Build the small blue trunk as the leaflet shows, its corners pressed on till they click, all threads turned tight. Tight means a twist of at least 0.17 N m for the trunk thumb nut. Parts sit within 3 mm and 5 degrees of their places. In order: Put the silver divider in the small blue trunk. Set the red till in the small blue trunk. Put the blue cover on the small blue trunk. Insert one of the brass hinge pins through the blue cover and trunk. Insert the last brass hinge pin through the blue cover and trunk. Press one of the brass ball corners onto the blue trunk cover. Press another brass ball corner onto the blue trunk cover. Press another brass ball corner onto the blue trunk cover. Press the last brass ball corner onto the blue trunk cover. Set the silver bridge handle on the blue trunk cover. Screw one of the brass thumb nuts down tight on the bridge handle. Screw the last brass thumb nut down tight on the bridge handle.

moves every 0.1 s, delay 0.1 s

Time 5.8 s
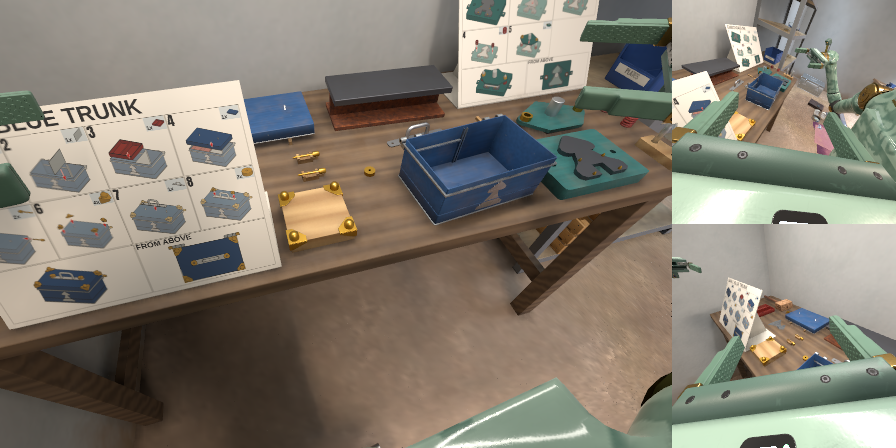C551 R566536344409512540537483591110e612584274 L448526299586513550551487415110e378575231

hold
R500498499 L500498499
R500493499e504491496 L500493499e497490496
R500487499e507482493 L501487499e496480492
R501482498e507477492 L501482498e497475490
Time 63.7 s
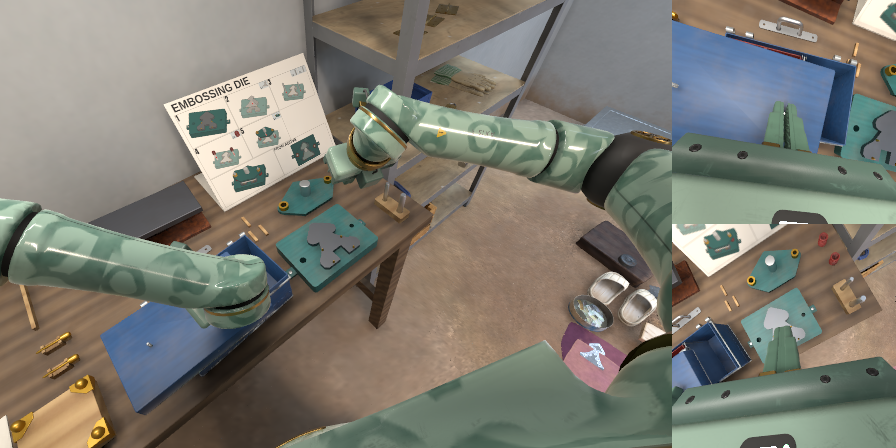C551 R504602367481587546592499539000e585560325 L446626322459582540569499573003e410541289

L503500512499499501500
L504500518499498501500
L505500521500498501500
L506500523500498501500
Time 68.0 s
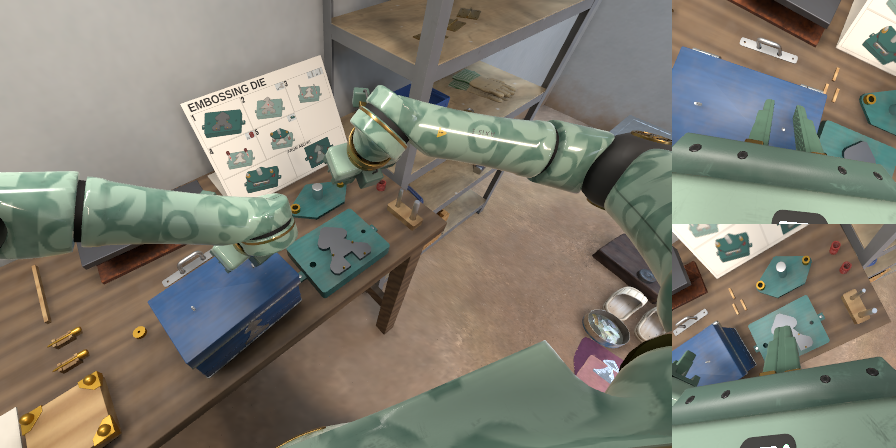C551 R504602367481587546592499539000e585560325 L451624342456582536564501577025e420543292

B524494541
B526494542
B527493543
B526493543
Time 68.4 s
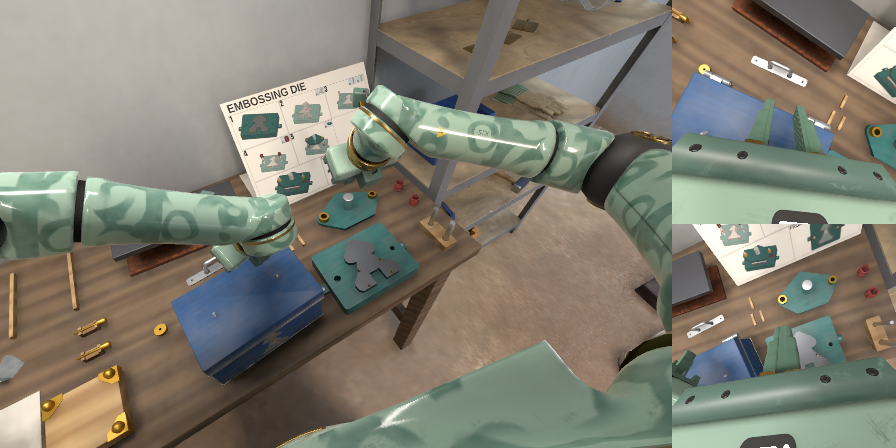C551 R504602367481587546592499539000e585560325 L451623342456582536564501577025e420543292

B525494542
B524494540
B521495535
B518495531
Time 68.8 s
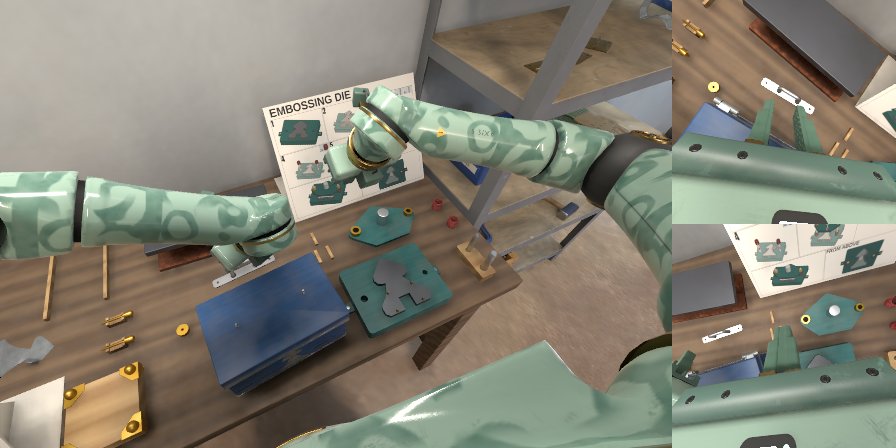C551 R504602367481587546592499539000e585560325 L451624342456582536564501577025e420543292

B515496525
B511497518
B507498512
hold
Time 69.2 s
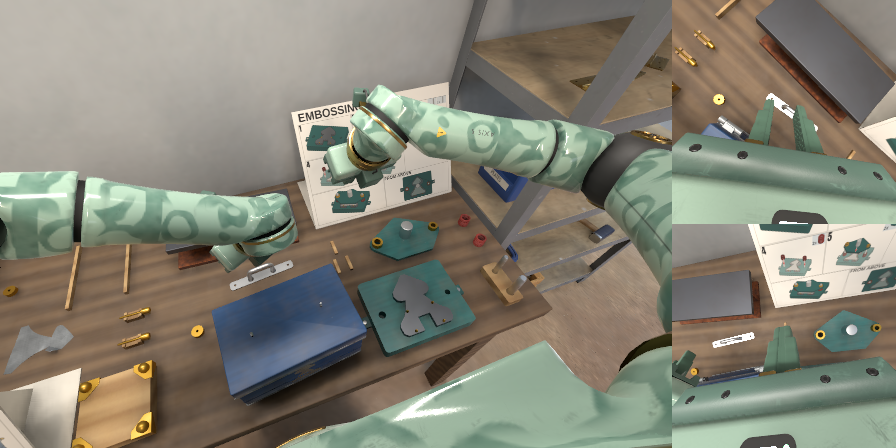C551 R504602367481587546592499539000e585560325 L451624342456582536564501577025e420543292

hold
hold
L493500497499497499500
L484501496498493497500
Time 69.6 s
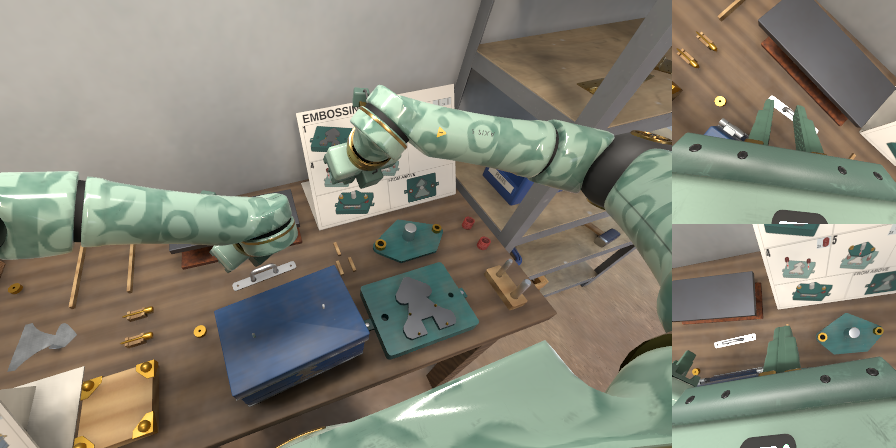C551 R504602367481587546592499539000e585560325 L451623342456582536564501577025e420543292

L470501492496487493500
L459501488494481490503
L450503485494477488500
L445506484494474486500
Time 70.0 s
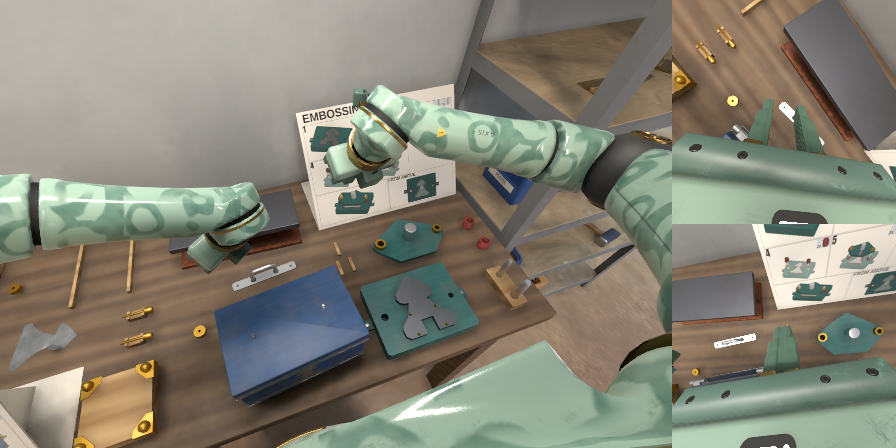C551 R504602367481587546592500539000e585560325 L439624339458588523549500587028e410543288

L448515485495473485500
L453525487497473485500
L458535488499474485500
L461540490501474484500
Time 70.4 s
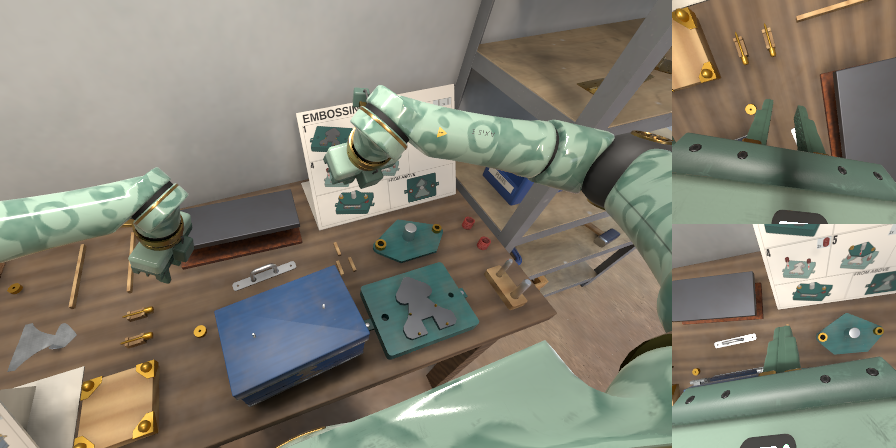C551 R504602367481587546592500539000e585560325 L417631334474597502512501599028e393549277

L466539492502476486500
L470535493503479488500
L479525495503485492500
L487514497502491495500
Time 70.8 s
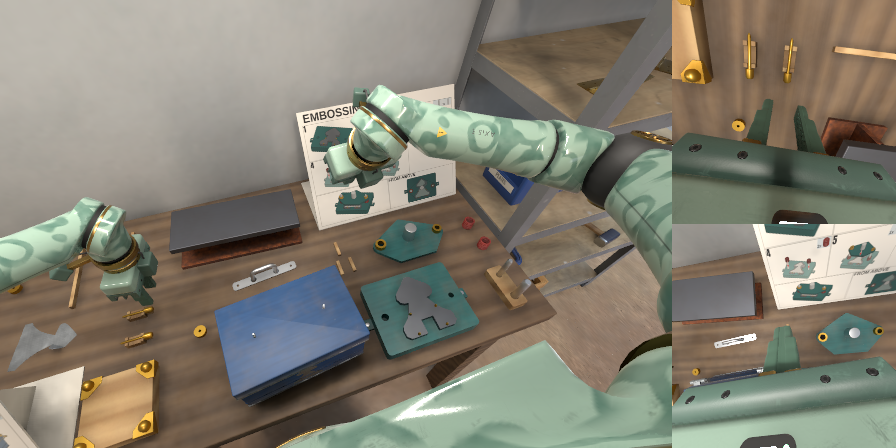C551 R504602367481587546592499539000e585560325 L401647330496600498475501597028e388562267

L495506499501496498500
hold
hold
hold
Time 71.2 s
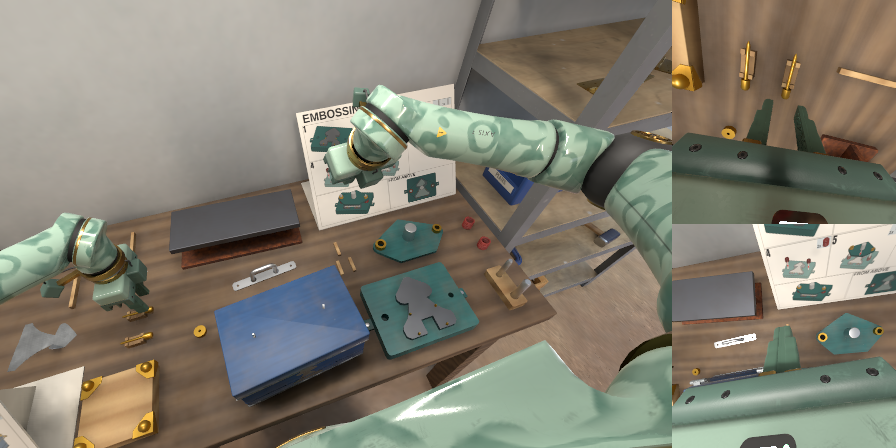C551 R504602367481587546592499539000e585560325 L397651329501600500467500594028e387565265

hold
L500504500
L500510500
L500515500
L500517500
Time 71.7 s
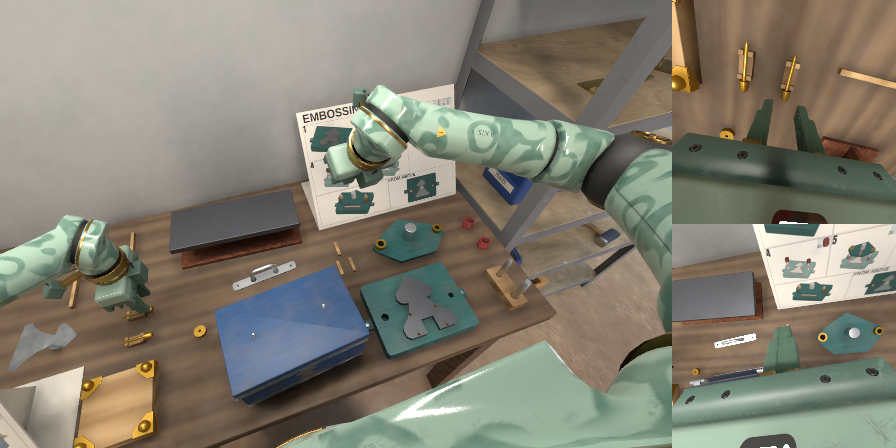C551 R504602367481587546592499539000e585560325 L397654329500600500467500594028e388566265

L500516500
L500513500
L500510500
L501506500
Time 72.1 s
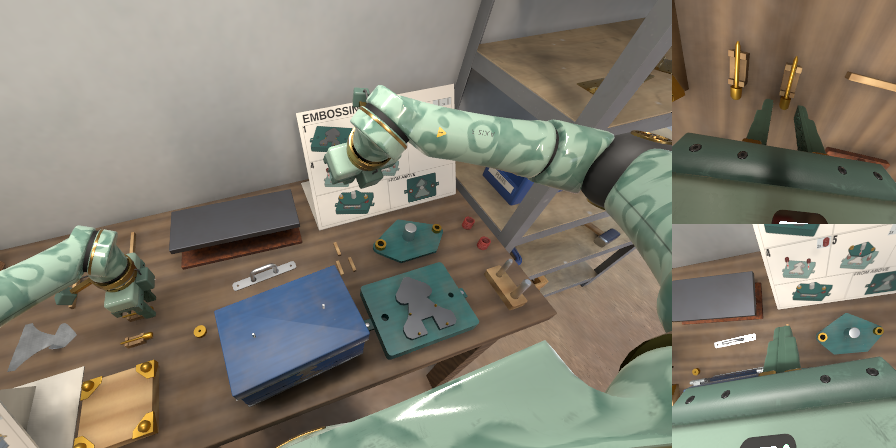C551 R504602367481587546592499539000e585560325 L397661330500600500467500594028e392570267

L500503499
L500501499500500501500
hold
L500499500500500500471
